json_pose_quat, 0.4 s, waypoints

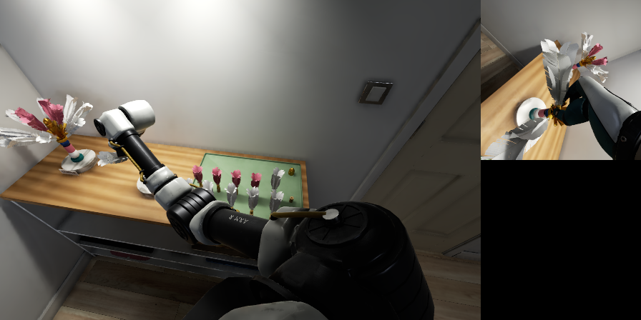R 671 -156 1056, 16 -18 -97, 78 62 1, 0, tips 15 36 124, 16 56 125, 6 46 63, -10 43 56, -22 42 51. Base. Head -46 46. Camera 50 -60 1551, 48 -50 -72, -72 -70 0
{"arm": {"position": [0.671, -0.156, 1.056], "rotation": [0.111, 0.433, 0.893, -0.047], "gripper": 0.000, "thumb": [0.015, 0.036, 0.124], "index": [0.016, 0.056, 0.125], "middle": [0.006, 0.046, 0.063], "ring": [-0.010, 0.043, 0.056], "little": [-0.022, 0.042, 0.051]}, "base": [0.000, 0.000, 0.000], "head": [-0.798, 0.799]}

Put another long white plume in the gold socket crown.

{"arm": {"position": [0.685, -0.132, 1.024], "rotation": [0.163, 0.431, 0.884, -0.080], "gripper": 0.001, "thumb": [0.017, 0.048, 0.121], "index": [0.018, 0.044, 0.121], "middle": [0.006, 0.045, 0.063], "ring": [-0.011, 0.043, 0.056]}, "head": [-0.796, 0.799]}
